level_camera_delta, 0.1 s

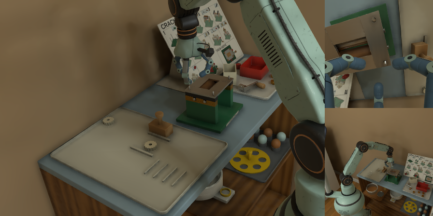R 49 552 1089, 5 100 2, -98 5 -20, 50, tips 0 -33 134, 29 16 134, -29 16 134. Base. Camera 713, -5 52 86, 100 9 0

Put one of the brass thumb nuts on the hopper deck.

R501500500500500500501t500500499i500500500m500500500 B495489500
